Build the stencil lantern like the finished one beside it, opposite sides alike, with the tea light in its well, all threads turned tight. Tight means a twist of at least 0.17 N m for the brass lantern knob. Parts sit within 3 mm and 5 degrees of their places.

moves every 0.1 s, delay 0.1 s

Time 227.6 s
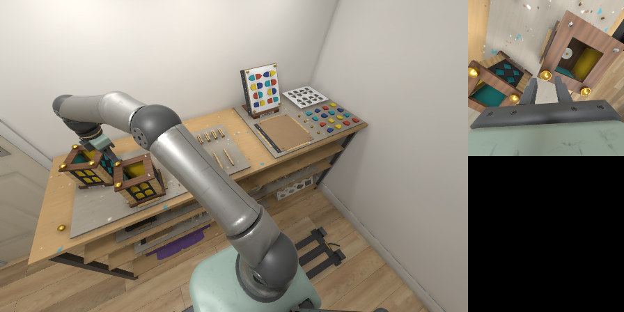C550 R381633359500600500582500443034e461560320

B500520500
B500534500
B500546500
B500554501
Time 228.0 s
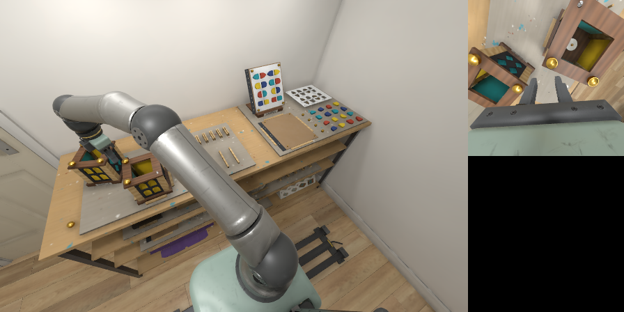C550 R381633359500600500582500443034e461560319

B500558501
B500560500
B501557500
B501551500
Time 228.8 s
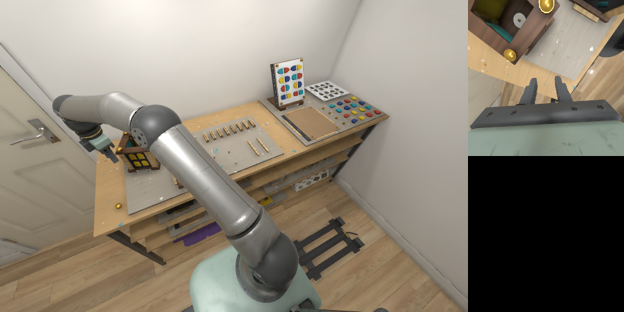C550 R381633359500600500582500443034e462560320

hold
hold
hold
hold
hold
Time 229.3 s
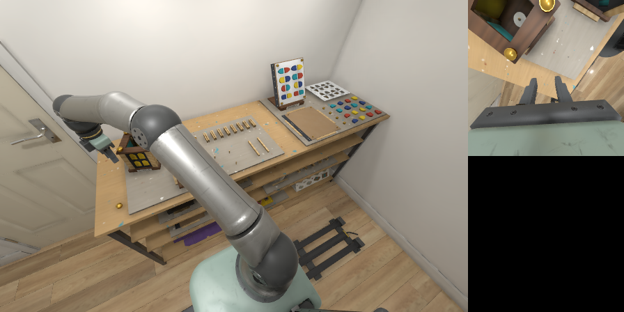C550 R381633359500600500582500443034e461561320

R501494501500499500500
R503487504500498500500
R511484513500494500500
R520486523500489500503
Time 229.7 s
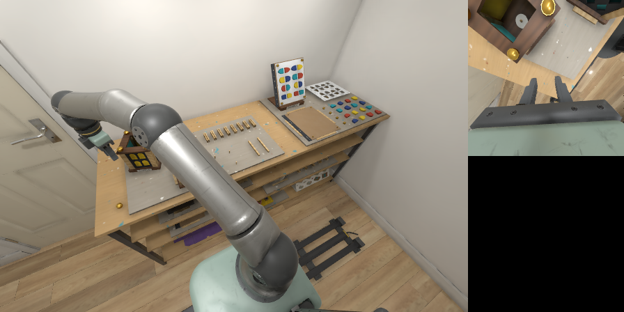C550 R383629361500600500584500446034e463559320

R530496535500482500500
R536507543500475500500
R538516546500472500500
R538520545500471500500
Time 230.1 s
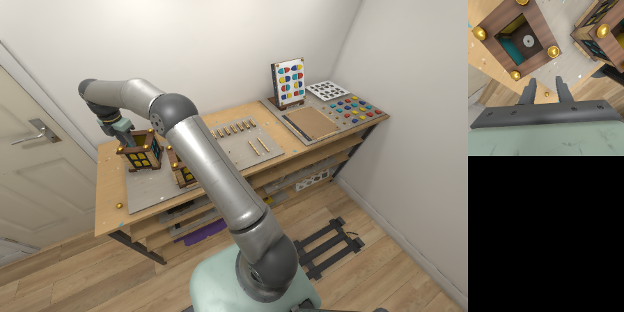C550 R397631379500600500598500478037e472558329

R537523544500470500500
R537524545500469500500
R538524545500470500500e522517528
R537524544500470500500e522520527
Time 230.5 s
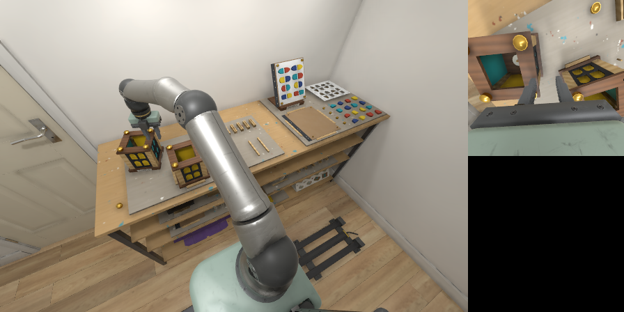C550 R414641398500600500597500524037e481564340

R537524544500470500500e519523525
R536525543500470500500e517526523
R537526543501471500500e516528522
R536527542501472500500
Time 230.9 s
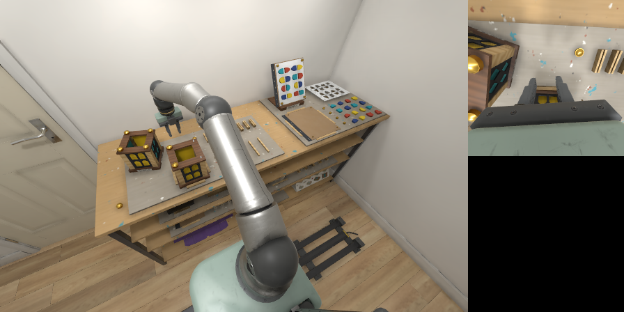C550 R430652418500600500577500564037e489576351

R532528538500477500500
R525528531500483500500
R518527521501490500500
R511523513501496500500
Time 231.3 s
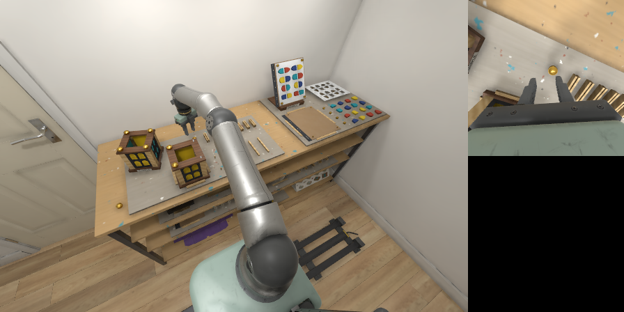C550 R442664431500600500557500582037e492590357

R505517506
R500512502500499500500
R499505500
hold
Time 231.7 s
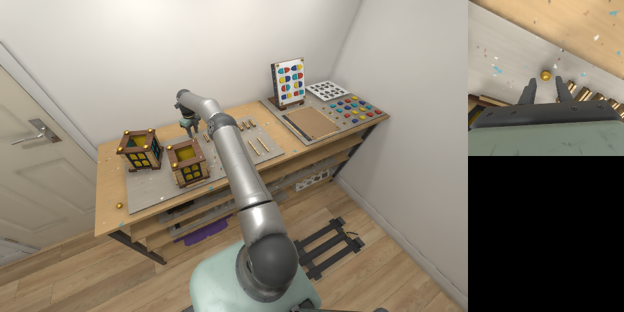C550 R443670433500600500556500583037e491594358

hold
hold
hold
R500511500
R501521500500501500500
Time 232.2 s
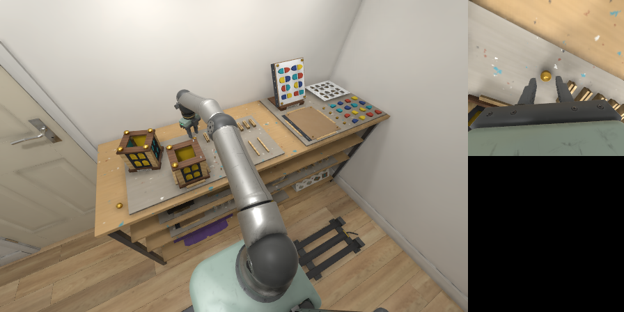C550 R443670433500600500556500583037e491594358

R500521500
R500512500
R500506499
hold
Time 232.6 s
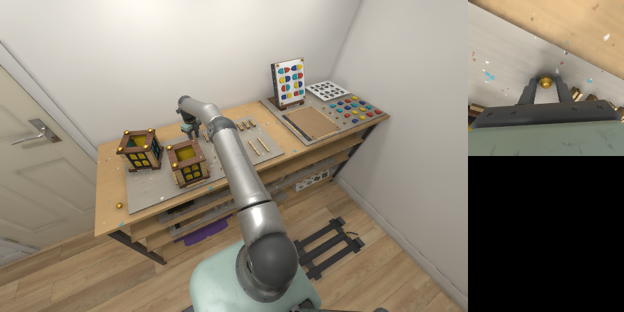C550 R443678433500600500557500582037e491598359

hold
R500500501500500500480
hold
hold
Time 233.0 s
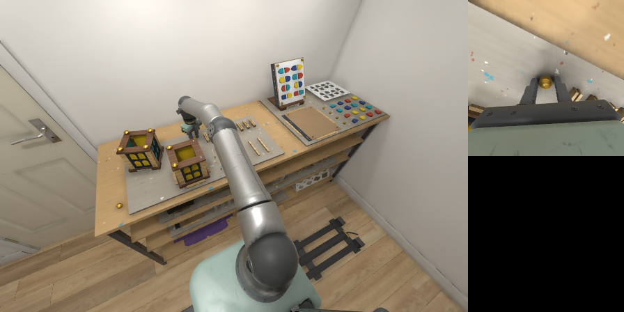C550 R443678433500600500557500582024e491598359

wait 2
R500500499500500500492
hold
R500500500
hold
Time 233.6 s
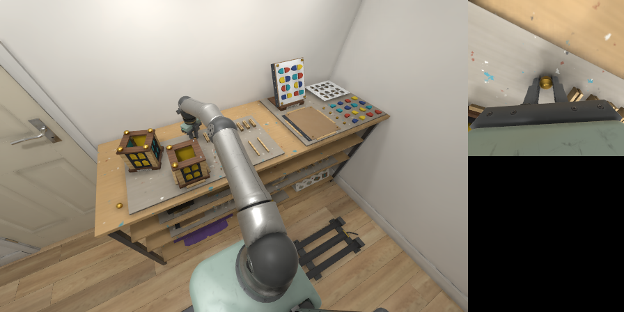C550 R443678433500600500557500582024e491598359

R500499500
R500493500500498500500
R501484498500493500500
R502475492500476500500
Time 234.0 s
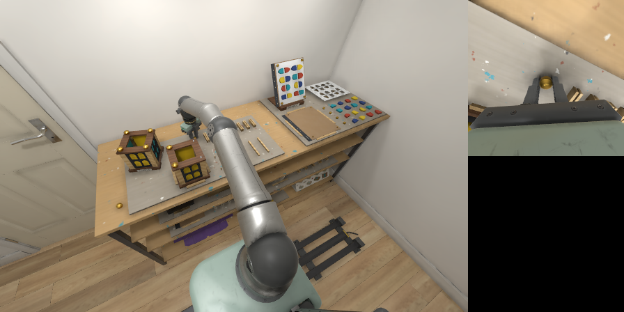C550 R443676433500600500554500584024e492595359

R504469485500457500500
R506467479500448500500e525462496
R506469476500446500500e528464495
R507471475500444500500e526467494
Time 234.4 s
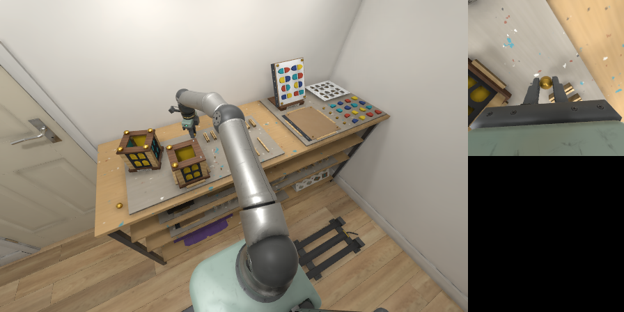C550 R445664427500600500503500600024e499583358

R507472474500444500500e526470492
R507474473499444500500e525475492
R507474473499444500500e525478491
R507474472500444500500e525479491
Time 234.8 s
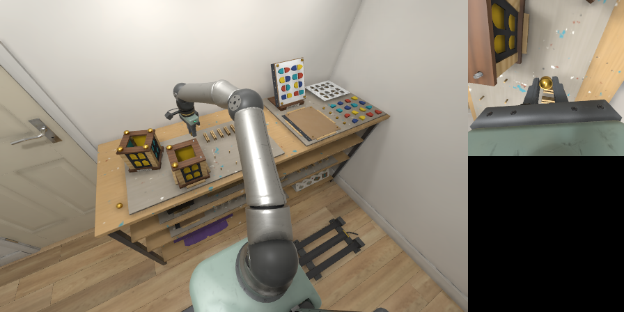C550 R448651414500600500420500560024e513567353

R508474472500445500500e525481491
R508475472500446500500e525484491
R507477472500449500500
R507481474499464500500
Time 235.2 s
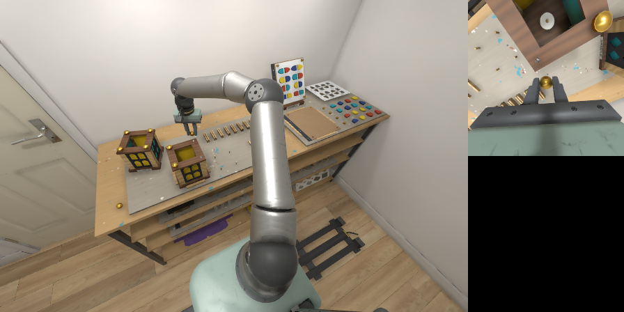C550 R451641403500600501400500491024e522561350

R505488479499481500500
R502499488
R501506496500498500500
R500506500
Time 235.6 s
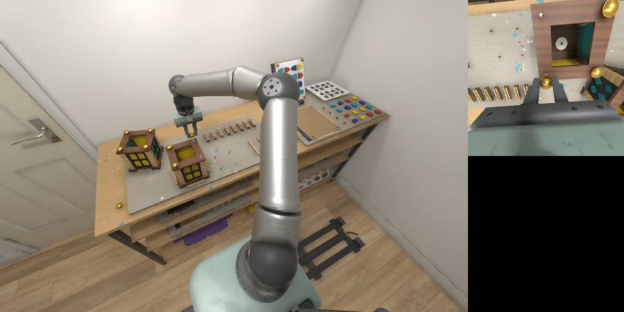C550 R453636394499600500410500456024e528556346

hold
hold
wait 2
R500500501
R501500501
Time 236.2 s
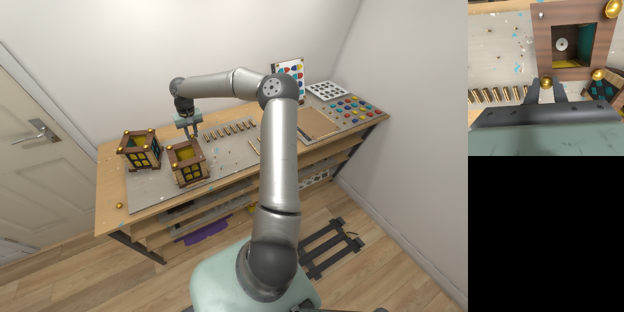C550 R453637394499600500410500455024e528556347

hold
hold
hold
R499505500
R499509499500500499500
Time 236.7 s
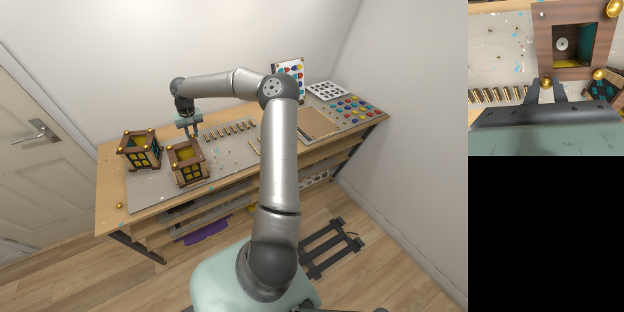C550 R454637394499600500410500455024e528557347

R500510499
R500508500
R500505500
R500503500
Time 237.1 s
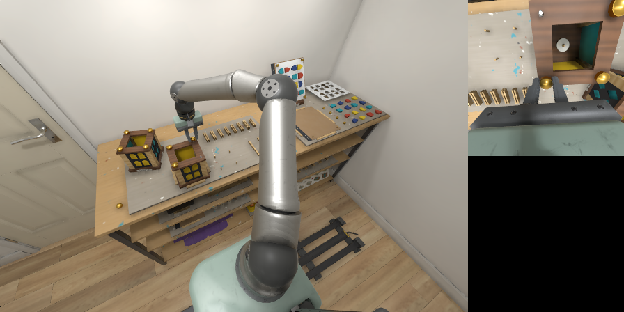C550 R453641394500600500410500455024e527558348

R500502500
hold
hold
R500501500500523500500
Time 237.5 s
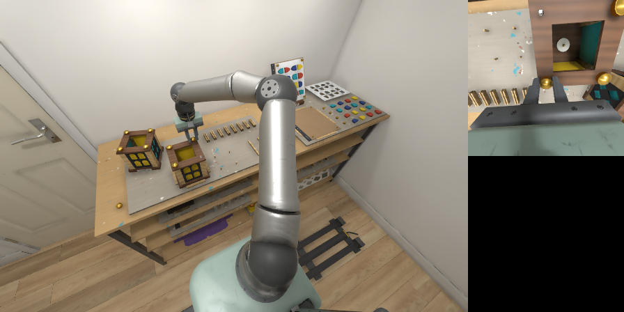C550 R453642394500600500410500455024e527558348

R500501500500546500500
R500501500500554500500e490489492
R500501500500555500500
R500501500500555500500
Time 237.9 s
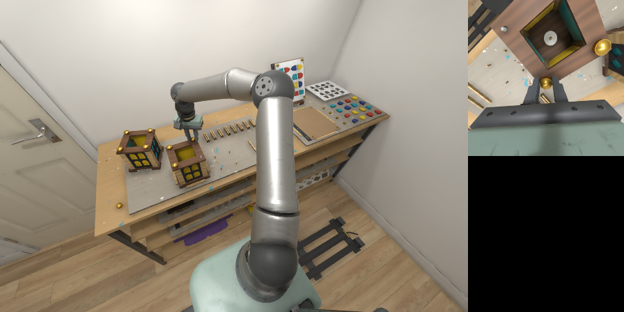C550 R453642394500600500404500529024e523553344

R500501500500555500500
R500501500500554500500
R500501500500554500500
R500501500500554500500e489493492
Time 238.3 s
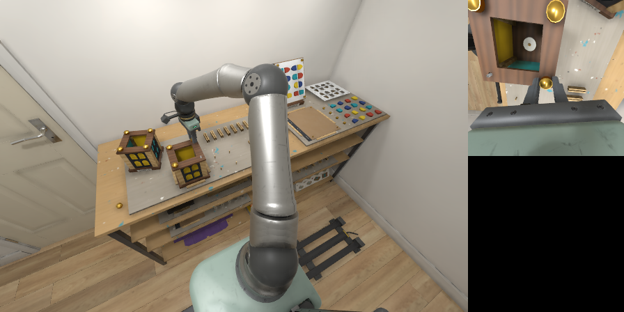C550 R453642394500600500448500585024e518549341

R500501500500555500500
R500501500500555500500
R500501500500554500500
R500501500500554500500
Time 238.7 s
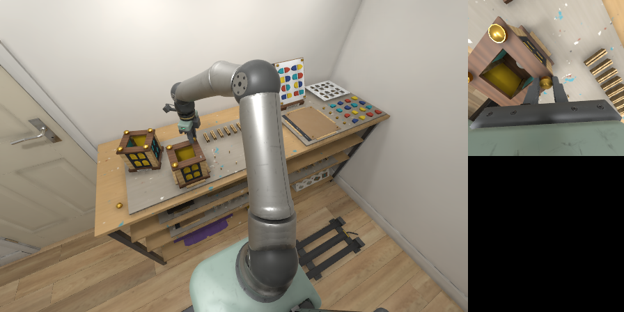C550 R453642394500600500528500596024e512546336

R500501500500555500500
R500501500500555500500
R500501500500554500500e489497494
R500501500500554500500
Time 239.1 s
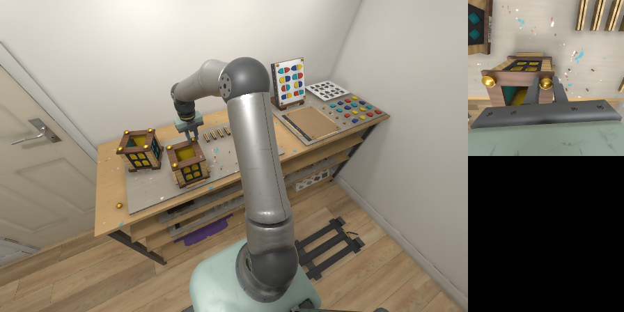C550 R454642394500600500590500543024e506543332

R500501500500554500500
R500501500500555500500
R500501500500555500500
R500501500500554500500
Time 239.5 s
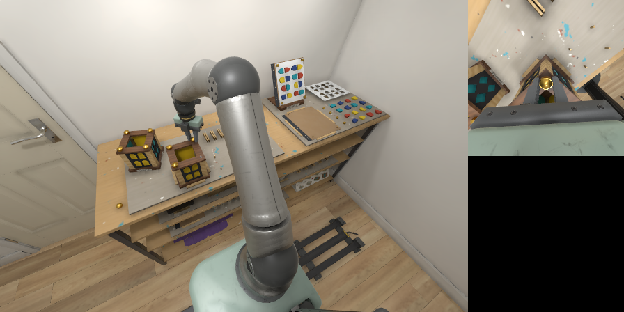C550 R454642394500600500593500462024e501542329

R500501500500554500500
R500501500500554500500
R500501500500555500500e490500495
R500501500500555500500
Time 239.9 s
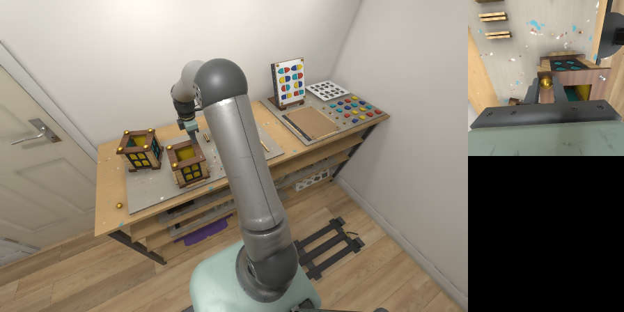C550 R454642394500600500525500403024e494541325

R500501500500551500500
R500501500500531500500
R500501500500510500510
R500501500500501500506
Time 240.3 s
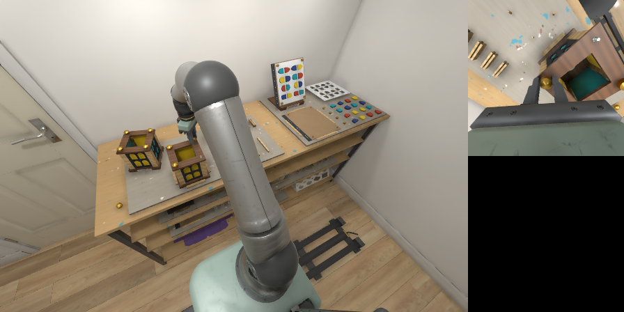C550 R454642394500600500477500403024e491541323

hold
hold
R500500500500496500500
R500500500500476500500
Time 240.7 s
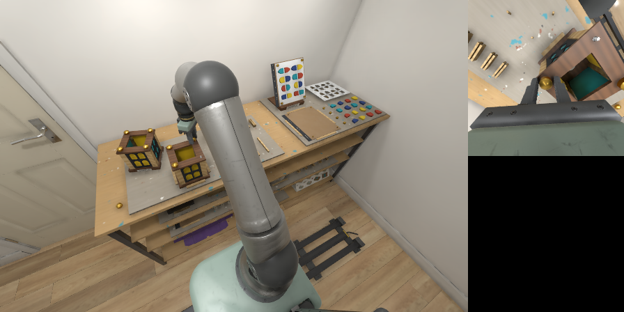C550 R454642394500600500479500402030e491541323

R500500501500455500500
R500500500500446500500
R500500500500445500500
R499500500500444500500
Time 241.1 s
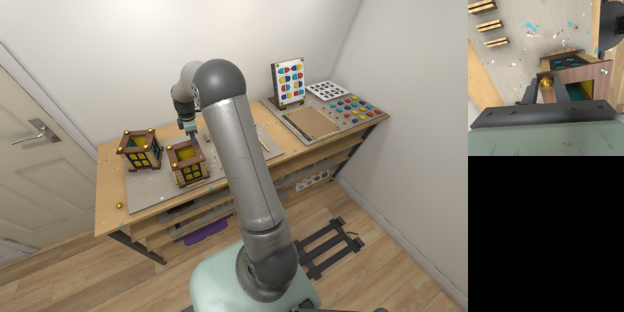C550 R454642394500600500551500414030e495541326

R500500500500444500500e516502510
R500500500500445500500
R500500500500445500500
R499500500499444500500
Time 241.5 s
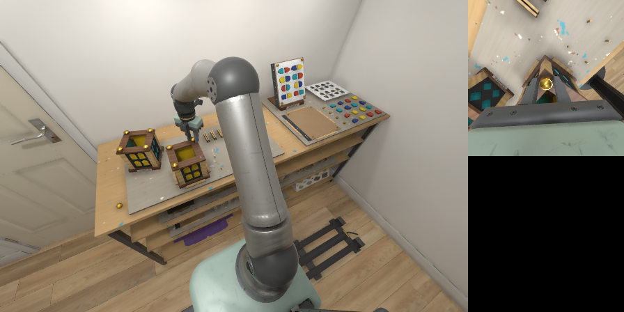C550 R453642394500600501598500482030e502542329

R500500500499444500500
R501500500500444500500
R500500500500444500500
R500500500500445500500
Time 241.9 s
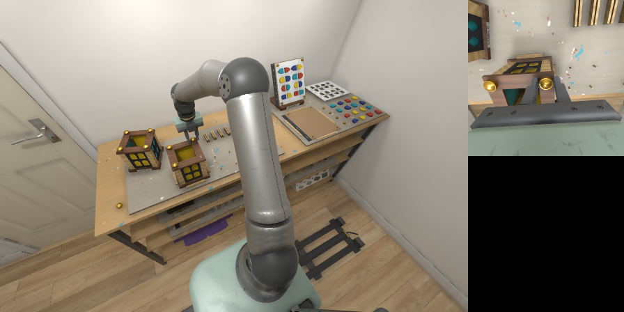C550 R453642394500600500584500554030e506543332

R500500500500445500500e516506510
R500500499500444500500
R501500500500444500500
R500500500500445500500
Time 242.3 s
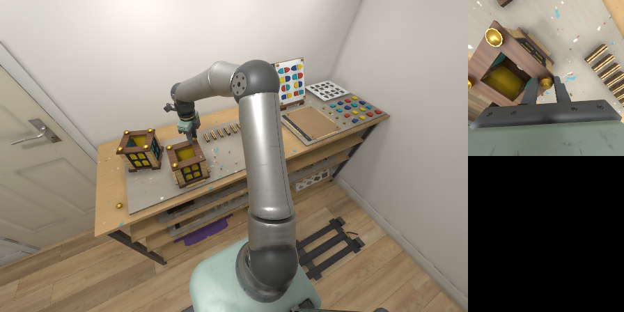C550 R453642394500600500515500599030e512546336

R500500500500445500500
R500500501500444500500
R500500500500444500500e516511512
R500500500500444500500
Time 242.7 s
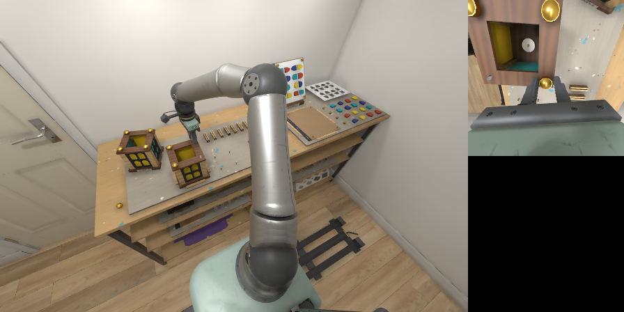C550 R454642394500600500436500577030e518549340

R500500500500444500500
R500500500500445500500
R500500500500449500500
R500500500500468500500
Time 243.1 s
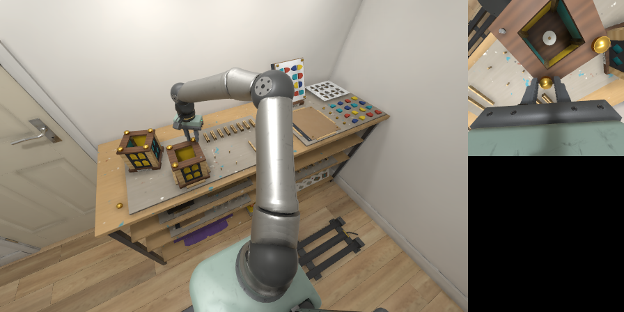C550 R454642394500600500400500503030e524554345

R500500500500489500487
hold
hold
hold
R500501500500500500493
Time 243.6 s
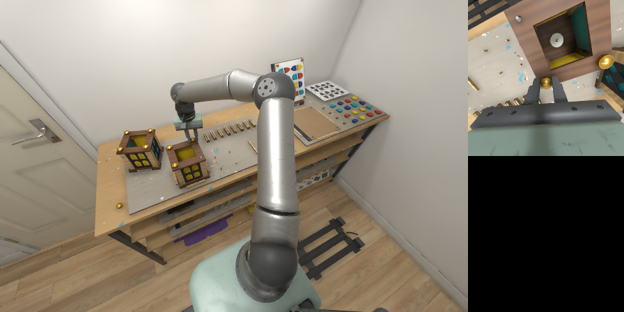C550 R454642394500600500401500485023e525556346

R500501500500500500504
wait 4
R500501500500523500500
R500501500500547500500e492492493
R500501500500556500500
R500501500500556500500
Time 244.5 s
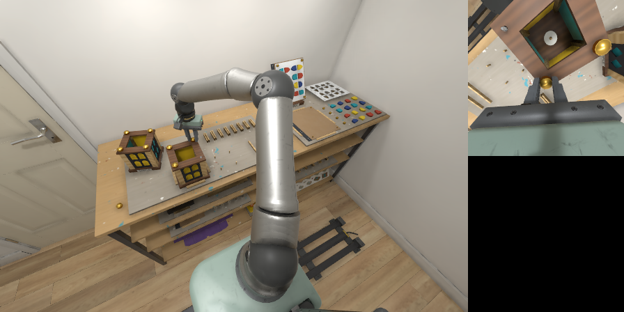C550 R454642394500600500402500519023e523554345

R500501500500556500500
R500501500500556500500
R500501500500556500500
R500501500500556500500
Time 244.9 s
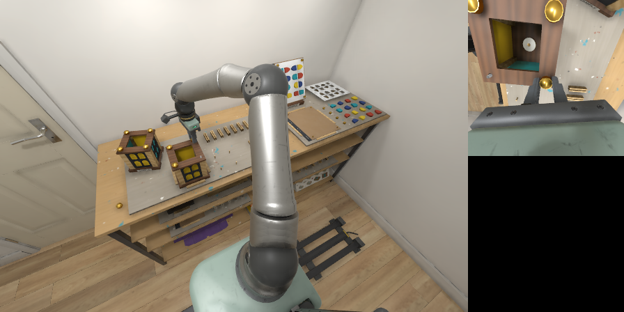C550 R453642394500600500460500591023e516548339

R500501500500556500500e488493492
R500501500500556500500
R500501500500556500500
R500501500500556500500
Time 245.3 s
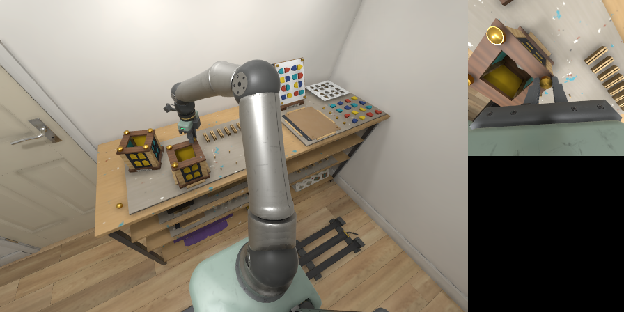C550 R453642394500600500543500590023e510545335

R500501500500556500500
R500501500500556500500
R500501500500556500500e489497493
R500501500500556500500
